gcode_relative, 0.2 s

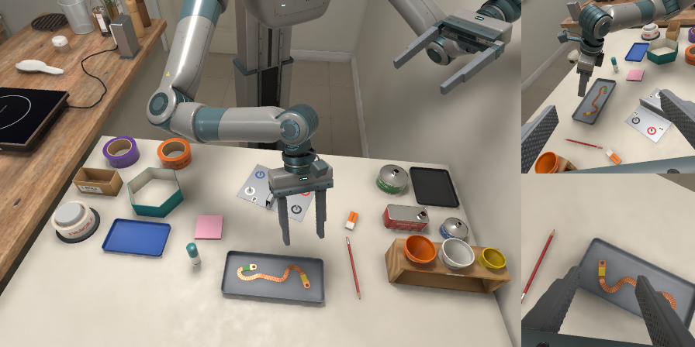R 719 -338 172, 45 -12 -88, -25 -97 0, 70. L 603 12 421, 1 -88 -48, -99 5 -13, 128. Camera 985 -588 813, -57 30 -77, 46 89 0

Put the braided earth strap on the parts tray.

M2
